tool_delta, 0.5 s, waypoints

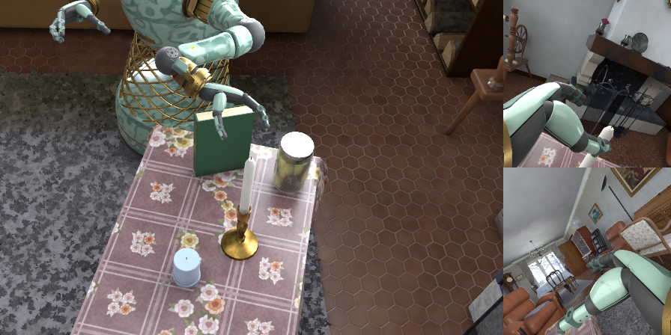R -291 775 950, 55 2 -83, -81 -23 -54, 81, tips 13 -10 103, 18 89 104, 3 90 105. L 49 795 713, 32 37 -87, -94 -1 -35, 73, tips 12 -3 104, 17 -89 101, 3 -87 104. Camera 1496, 7 78 62, 100 -9 0

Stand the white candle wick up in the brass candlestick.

R500501500 L507501486500500500491t500501500i501511504m500509501
